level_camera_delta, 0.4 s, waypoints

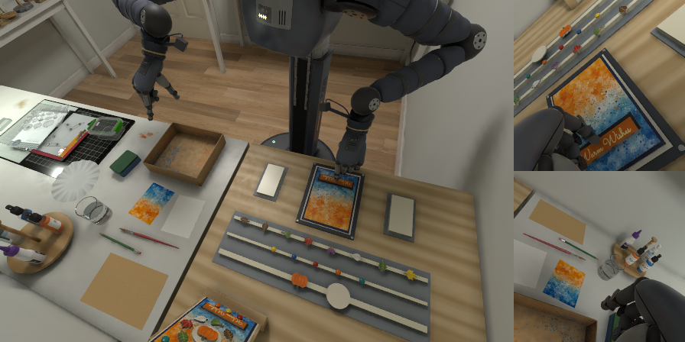R -337 463 566, 0 100 0, -60 0 -80, 65, tips 15 -8 124, 15 99 126, 6 44 74, -10 40 66, -21 39 59. L 200 663 442, 5 99 13, 35 -14 92, 47, tips 15 -4 124, 15 -90 126, 6 -43 74, -10 -40 66, -21 -39 59. Base. Camera 705, -9 83 55, 99 11 0

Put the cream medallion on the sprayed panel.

R500500500499500500501t500501500i500504499m500500499r500500499l500500500 L487492436497487501499t500500500i501500499m500500500r500499499l500500500 B500500500
